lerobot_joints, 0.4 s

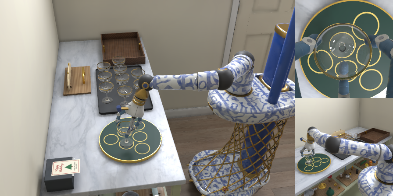R joints -50 76 -79 73 86 65 79, 709 161 110, 38 8 -92, -21 -96 -17, 66, tips 0 -49 147, 40 23 146, -25 14 146. Torso joints 586. Camera 924 1262 1135, -22 -77 -60, -96 26 1
{"j1.pos": -49.6, "j2.pos": 75.6, "j3.pos": -79.2, "j4.pos": 73.1, "j5.pos": 86.3, "j6.pos": 65.1, "j7.pos": 79.3, "grip.pos": 47, "thumb_x.pos": 0.0, "thumb_y.pos": -48.8, "thumb_z.pos": 146.5, "index_x.pos": 39.6, "index_y.pos": 23.3, "index_z.pos": 146.4, "middle_x.pos": -25.2, "middle_y.pos": 14.3, "middle_z.pos": 145.8, "t1.pos": 586.1}

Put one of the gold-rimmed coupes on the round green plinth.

{"j1.pos": -49.8, "j2.pos": 76.1, "j3.pos": -78.5, "j4.pos": 73.7, "j5.pos": 87.0, "j6.pos": 63.8, "j7.pos": 78.6, "grip.pos": 36, "thumb_x.pos": -0.5, "thumb_y.pos": -39.4, "thumb_z.pos": 145.1, "index_x.pos": 33.6, "index_y.pos": 13.3, "index_z.pos": 144.4, "middle_x.pos": -21.4, "middle_y.pos": 10.3, "middle_z.pos": 144.4, "t1.pos": 586.1}
